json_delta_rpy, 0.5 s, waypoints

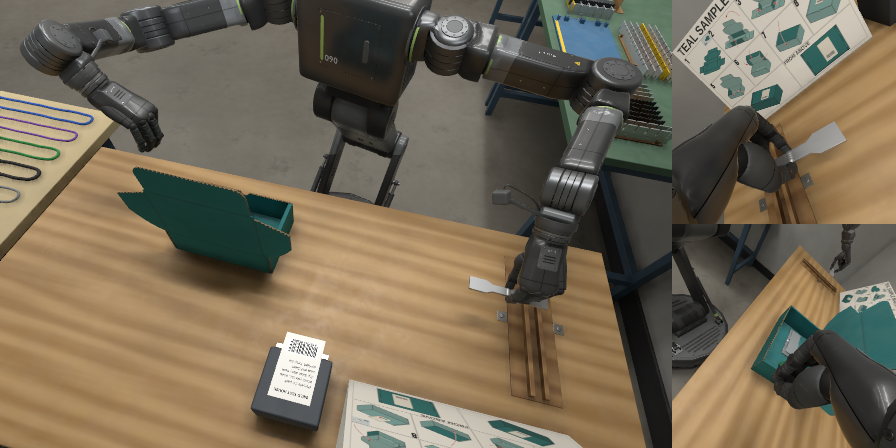R 467 -288 197, 0 0 -100, -20 98 0, 0, tips 13 41 124, 22 49 125, 4 50 125, -12 51 122, -28 53 109. L 426 529 124, 0 1 -100, -98 -21 0, 4, tips 15 -32 124, 17 -57 125, 7 -45 62, -10 -42 56, -22 -42 51. Base. Camera 853 316 762, -54 -21 -82, -43 90 5

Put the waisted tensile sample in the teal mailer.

{"right": {"position": {"x": 0.5, "y": -0.5, "z": -0.3}, "rotation": {"roll": 0.1, "pitch": 0.0, "yaw": 0.0}, "thumb": {"thumb_x": 0.4, "thumb_y": 3.6, "thumb_z": -1.4}, "index": {"index_x": 0.5, "index_y": 1.7, "index_z": -0.1}, "middle": {"middle_x": 0.1, "middle_y": -0.4, "middle_z": -0.2}, "ring": {"ring_x": 0.0, "ring_y": 0.2, "ring_z": -0.1}, "little": {"little_x": 0.1, "little_y": 0.0, "little_z": 0.0}}, "left": {"position": {"x": 18.7, "y": -204.6, "z": 3.1}, "rotation": {"roll": -0.5, "pitch": 0.0, "yaw": -0.9}, "grip": 0.00, "thumb": {"thumb_x": 3.0, "thumb_y": -17.0, "thumb_z": -5.0}, "index": {"index_x": 2.0, "index_y": 16.0, "index_z": -6.0}, "middle": {"middle_x": 0.0, "middle_y": 0.0, "middle_z": -0.1}, "ring": {"ring_x": 0.0, "ring_y": -1.0, "ring_z": 0.0}, "little": {"little_x": 0.4, "little_y": 0.0, "little_z": -0.2}}}
